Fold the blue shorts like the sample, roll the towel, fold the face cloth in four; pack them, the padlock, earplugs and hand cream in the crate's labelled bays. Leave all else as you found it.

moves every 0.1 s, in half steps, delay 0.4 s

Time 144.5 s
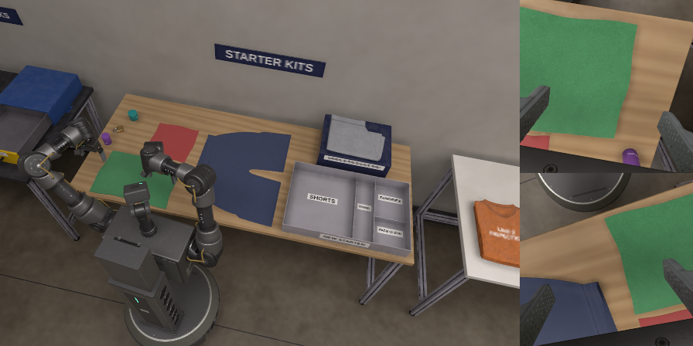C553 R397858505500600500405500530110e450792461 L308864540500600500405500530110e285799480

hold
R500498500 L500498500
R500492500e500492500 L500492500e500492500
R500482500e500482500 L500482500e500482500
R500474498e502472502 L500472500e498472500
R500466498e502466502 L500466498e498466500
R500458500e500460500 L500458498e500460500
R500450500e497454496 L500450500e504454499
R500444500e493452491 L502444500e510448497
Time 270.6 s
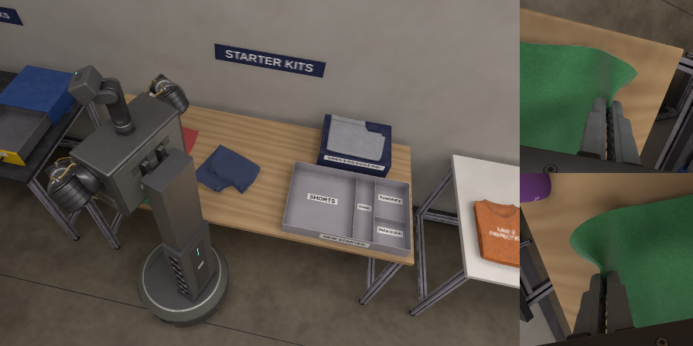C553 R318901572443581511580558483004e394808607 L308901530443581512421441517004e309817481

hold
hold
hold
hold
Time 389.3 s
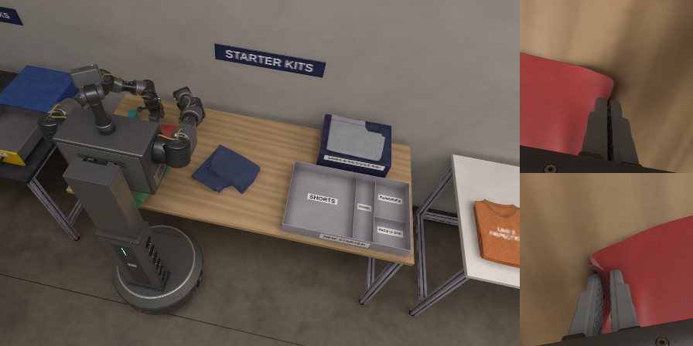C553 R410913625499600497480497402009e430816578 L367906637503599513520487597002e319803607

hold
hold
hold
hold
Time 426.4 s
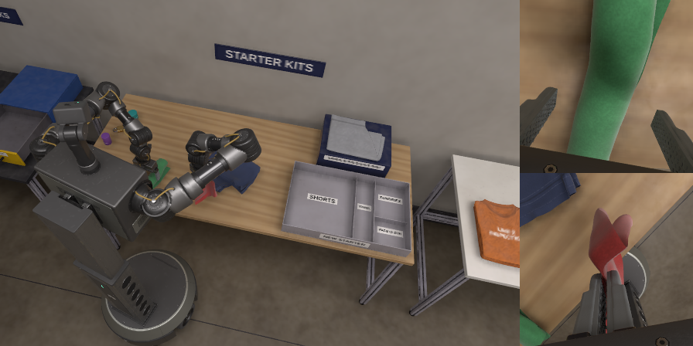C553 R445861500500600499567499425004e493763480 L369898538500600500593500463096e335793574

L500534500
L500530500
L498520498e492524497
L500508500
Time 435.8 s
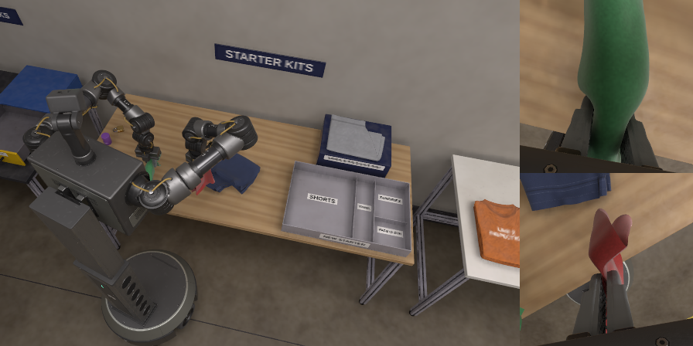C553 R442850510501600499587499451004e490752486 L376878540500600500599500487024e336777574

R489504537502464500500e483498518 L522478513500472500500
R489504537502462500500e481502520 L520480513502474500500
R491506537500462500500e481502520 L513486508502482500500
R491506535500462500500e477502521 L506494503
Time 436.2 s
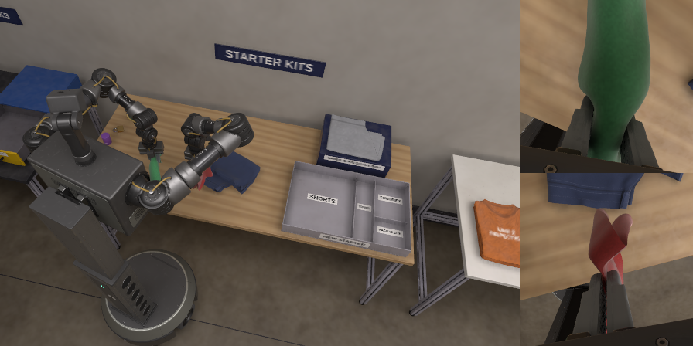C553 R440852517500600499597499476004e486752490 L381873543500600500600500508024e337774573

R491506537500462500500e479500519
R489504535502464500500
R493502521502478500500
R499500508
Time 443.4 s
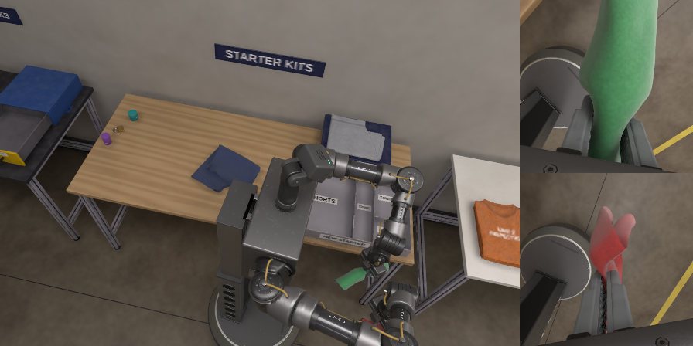C553 R623854345500600500539500408004e597753299 L628870399500600500539500408024e647772448

B519500500
B512500500
hold
B502500505
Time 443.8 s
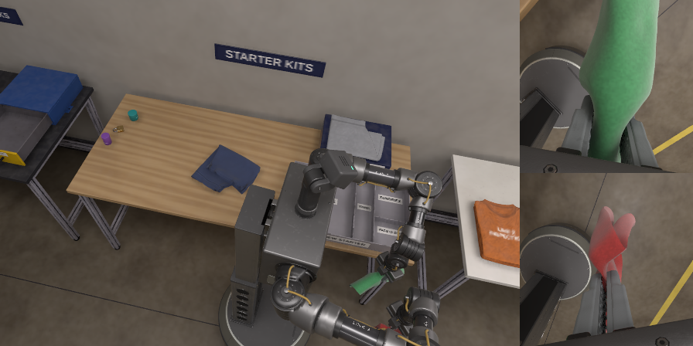C553 R636854341500600500539500408004e611753295 L641870394500600500539500408024e660772444

B504500514
B507500525
L506502503 B510501535
B512501546
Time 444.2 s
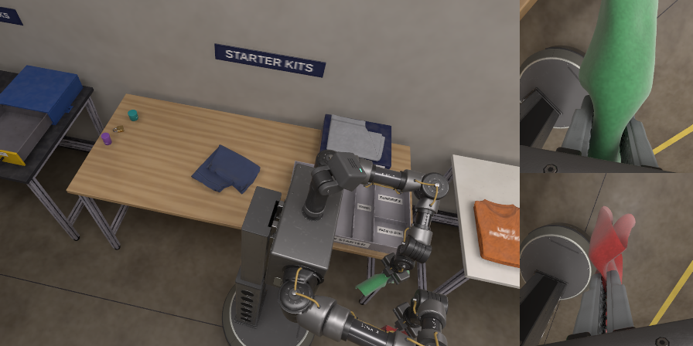C553 R639854340500600500539500408004e614753294 L644870394500600500539500408024e663772443

R503500504 L501500504498498500500 B515501555
B517501561
L497498504 B519502569
B520502574
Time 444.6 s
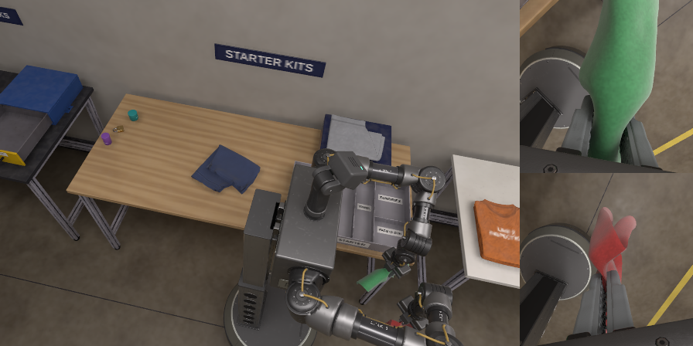C553 R648854349500600500548500412004e628753301 L649870403501600500548500412024e663772455

R502500502 B522502579
R502500502500498500500 B523502582
B523502583
B524502585
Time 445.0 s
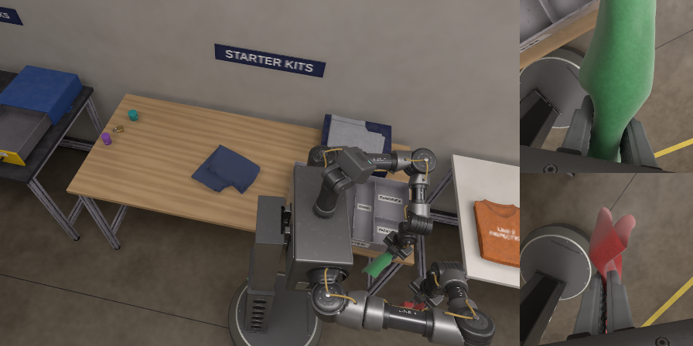C553 R662853368500600500562500421004e647753314 L654869421501600500562499422024e660772471

B523502584
B522502582
B522502579
B521502573
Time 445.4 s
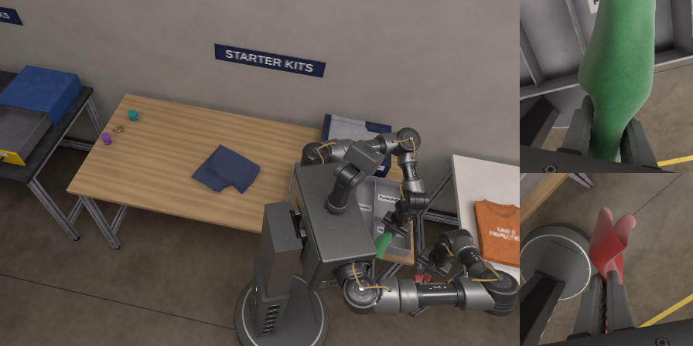C553 R679854401500600500581500441004e681753349 L657870451501600500581499441024e648772504

B518502566
B516502559
B514501552
R499498496 B512501542
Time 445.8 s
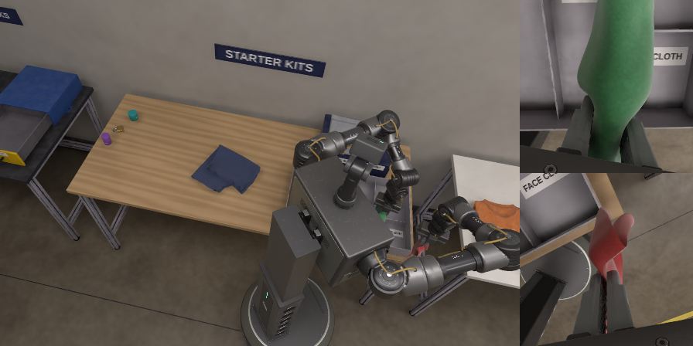C553 R685854429500600500591500459004e696753374 L653870473501600500591499458024e636772520

B509501533
L501500496 B506501523
B503501512
R499498494502502500500 L501498494
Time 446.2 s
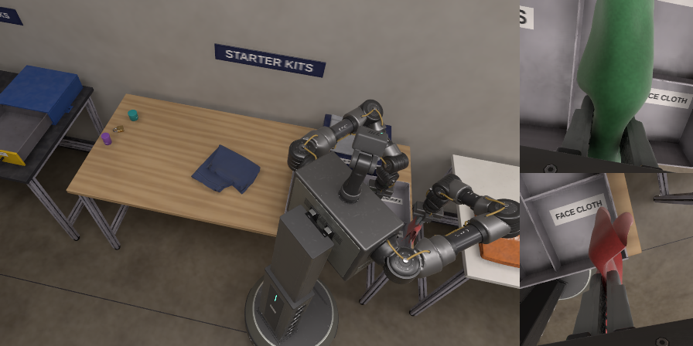C553 R686854452500600500597500474004e706753401 L647870490501600500596499474024e621772535

R499498494
L500498498
L500500502500500502500
hold
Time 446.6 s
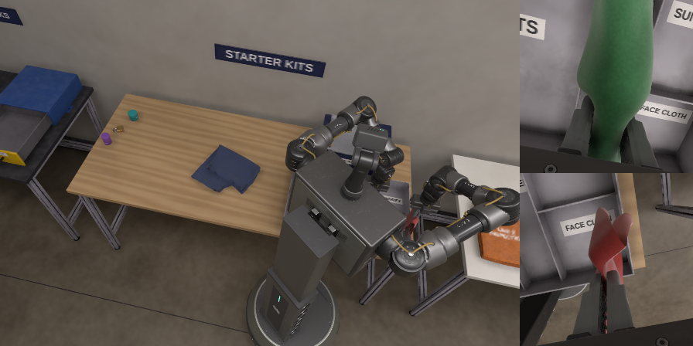C553 R686854460500600500598500479004e709753412 L645870495501600500598499479024e615772540

hold
R500500500
hold
hold
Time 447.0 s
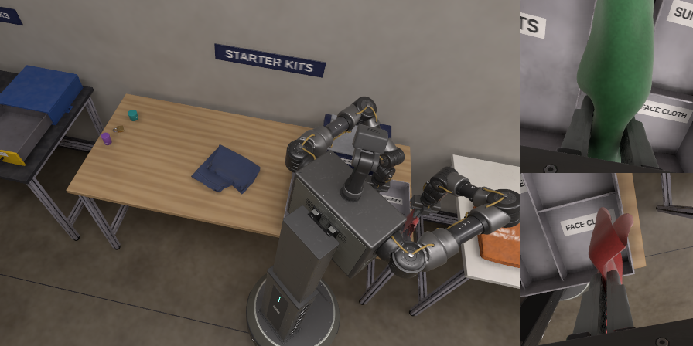C553 R686853459500600501598500478004e709753412 L645870495500600500598500479024e615772539

hold
B500500500
hold
hold
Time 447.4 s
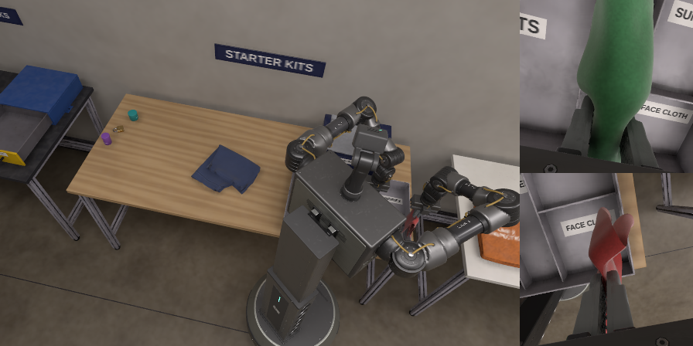C553 R686853459500600501598500478004e709753412 L645870495500600500598500479024e615772539

hold
L502536502
L503572506
L505594509
L505594511
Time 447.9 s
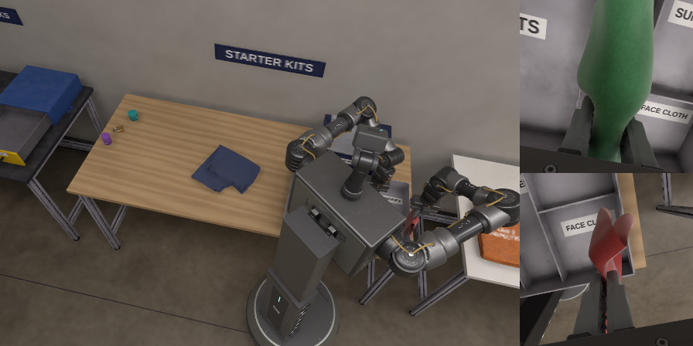C553 R686854459500600500598500478004e709753412 L645870495500600500598500479024e615772539

L505592509
L503586508e498558486
L501554504
hold
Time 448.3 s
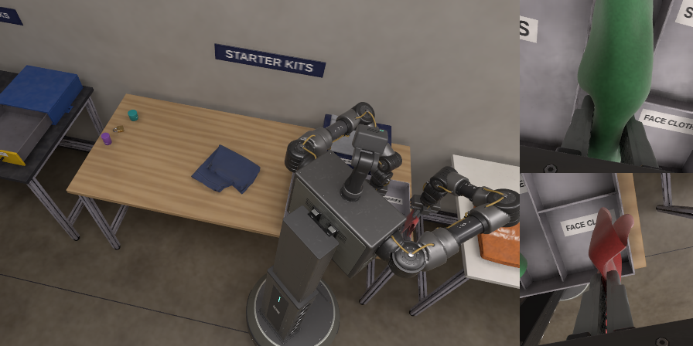C553 R686853459500600501598500478004e709753412 L645882496500600500598500479024e615781538

L500502500
hold
L500498500500498500500
hold
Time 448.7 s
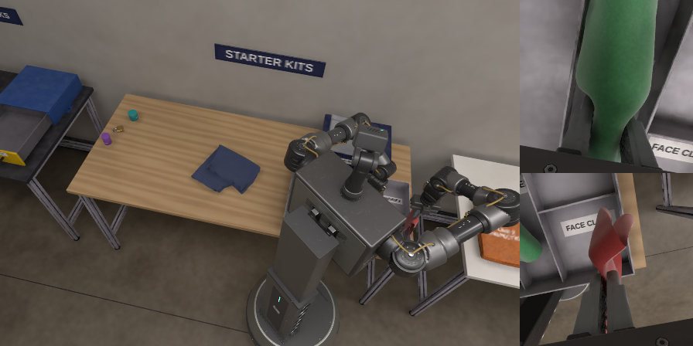C553 R686853459500600501598500478004e709753412 L646898498500600500598500479024e615793536

hold
hold
hold
hold
hold
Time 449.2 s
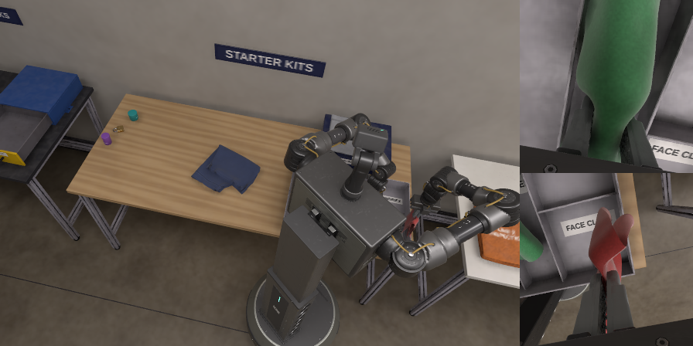C553 R686854459500600501598500478004e709753412 L646898498500600500598500480024e615793536

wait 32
L502516500
L504532499
L504542499
L504540499
L500538500
L496532499
L496520499
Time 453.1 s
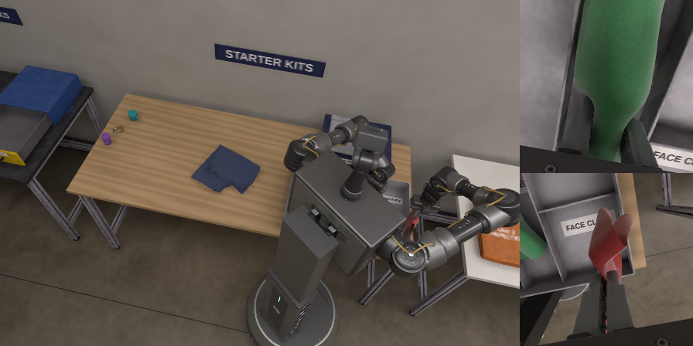C553 R686854459500600501598500478004e709753412 L647902497500600500598500479024e615795535

L498508500
hold
hold
hold
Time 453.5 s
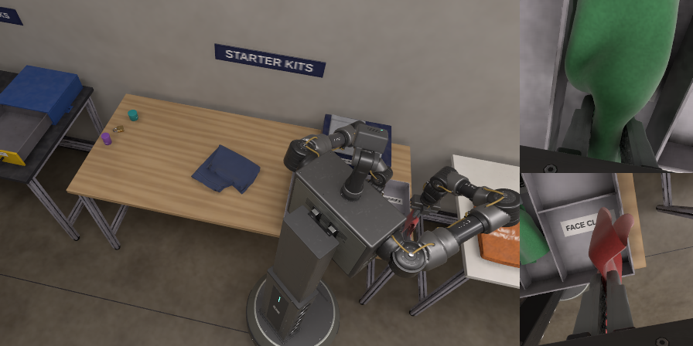C553 R686854459500600501598500478004e709753412 L647910497500600500598500479024e615802532

L500504500
L500508500
L500512500
L500510502
hold
L500500500
hold
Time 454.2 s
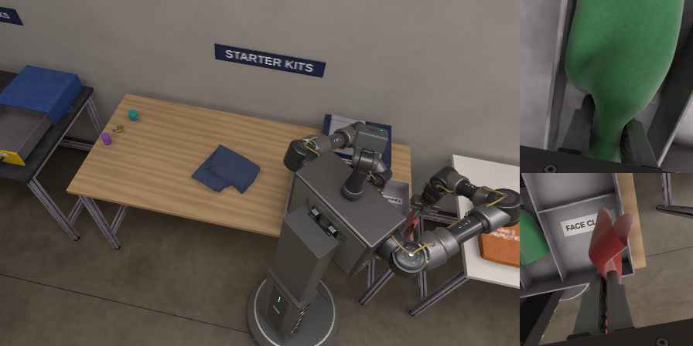C553 R686854459500600501598500478004e709753412 L647911497500600500598500480024e615803532

hold
hold
hold
hold
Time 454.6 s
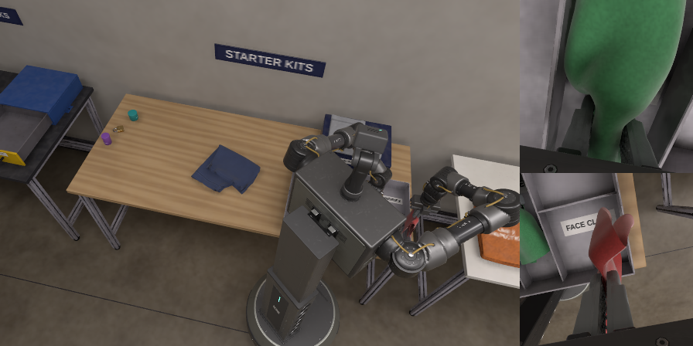C553 R686854459500600501598500478004e709753412 L647911497500600500598500480024e615802532

L500500500
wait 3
L500500500
hold
L500500500
hold
L500500500500500500520
hold
hold
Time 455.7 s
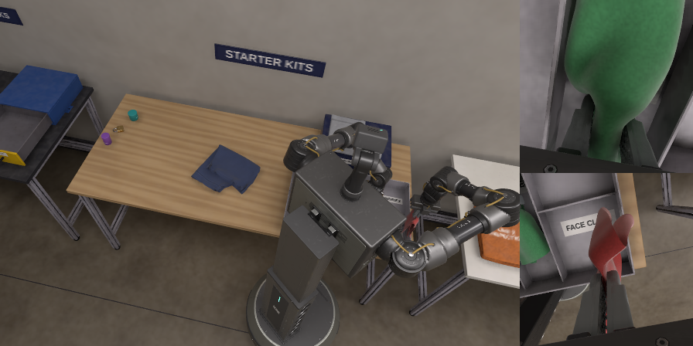C553 R686854459500600501598500478004e709753412 L647911497500600500598500480024e615802532

hold
hold
hold
L500500500500500500514
L500502500
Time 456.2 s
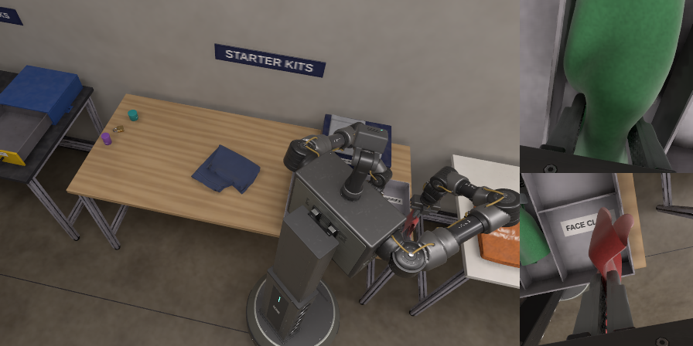C553 R686854459500600501598500478004e709753412 L647911497500600500598500480044e615802532

L502502500
L502494500
L500482500
L500464500
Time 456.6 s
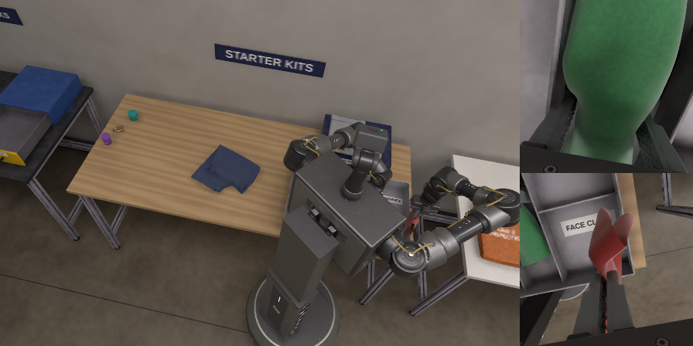C553 R686853459500600501598500478004e709753412 L647911497500600500598500480058e615802532

L500446500500500500508
L500430498
L497420504
L491420519
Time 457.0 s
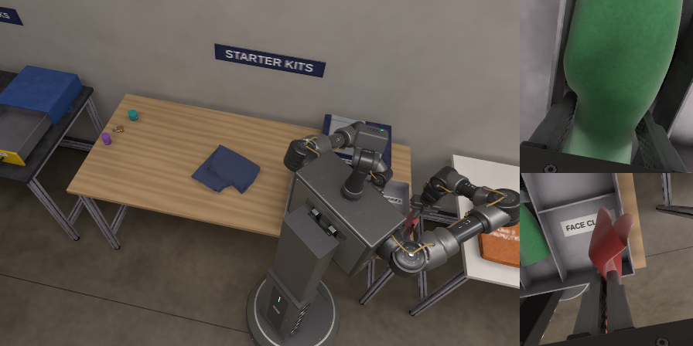C553 R686854459500600500598500478004e709753412 L647908498500600500598500480058e615800533

L485424536e478438541
L481426548e472434545
L479426550e466432546
L479426550500500500500
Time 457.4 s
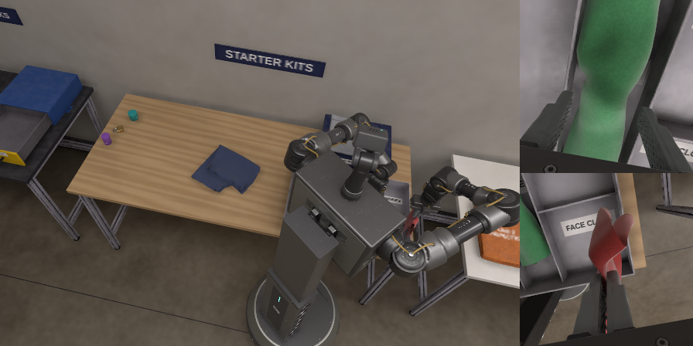C553 R686854459500600501598500478004e709753412 L647892499500600500598500479066e614790538

L480424548
L480426548
L482432544
L486456528
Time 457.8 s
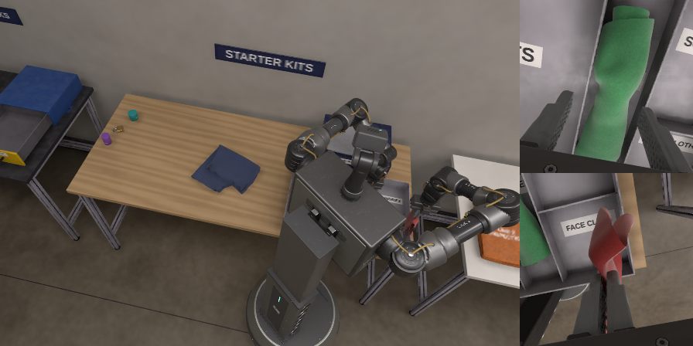C553 R686854459500600500598500478004e709753412 L643879507500600500598500480066e609780545

hold
hold
hold
hold
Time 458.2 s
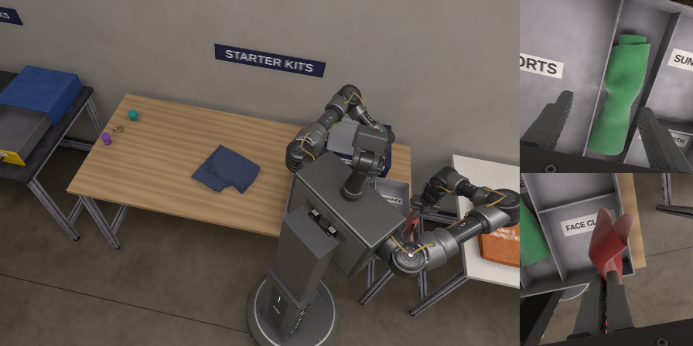C553 R686853459500600501598500478004e709753412 L639864517501600500598499480066e600768553

L500500500
hold
hold
hold
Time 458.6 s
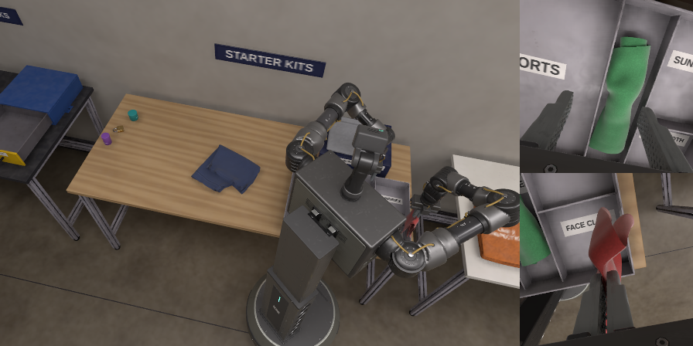C553 R686854459500600501598500478004e709753412 L639864517500600500598500480066e599766553

hold
hold
hold
R498506500
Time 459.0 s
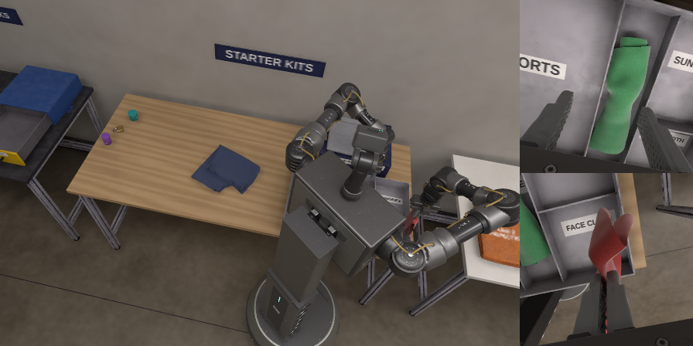C553 R686853459500600500598500478004e709753412 L639864517500600500598500480066e599766553

R492544503
R485584504
R479608503498498500500
R481610506
R487610504e489580525 Le500502500
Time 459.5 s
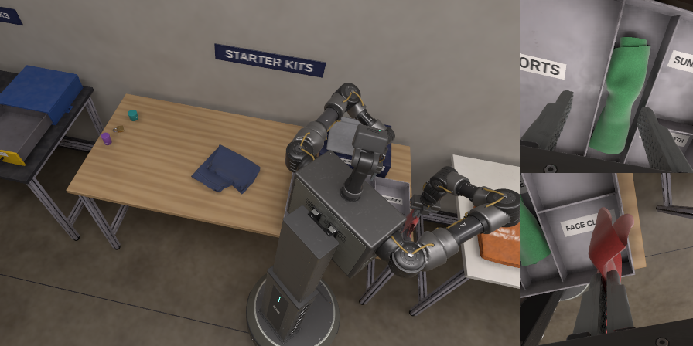C553 R686854459500600501598500478004e709753412 L639864517500600500598500480066e599766553

R492606501e487580518
R490588501e486568516
R482572502502500498500
R473558506501500492500e480562517
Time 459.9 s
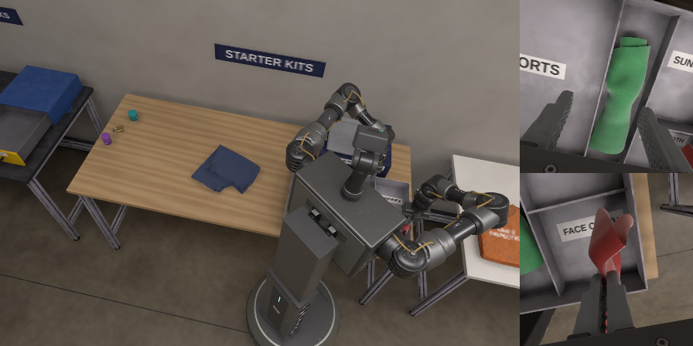C553 R682876460500600499598500479004e707773419 L639864517500600500598500480066e599767553

R469550508498500486500e470562528
R479532505
R492512503
R500500500500500498500
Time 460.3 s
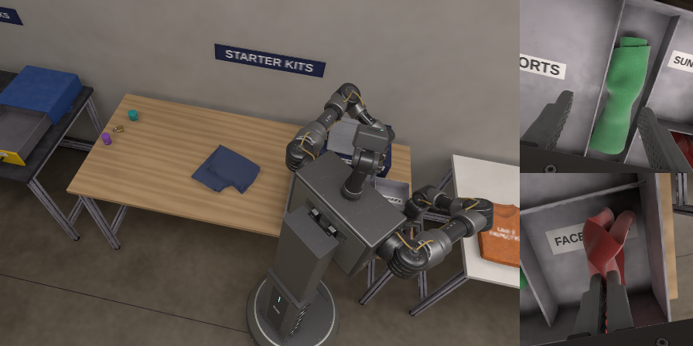C553 R679894461501600500598499479004e704786422 L639864517500600500598500480066e599767553

hold
hold
R494504501501500496500
R486510502499498492500
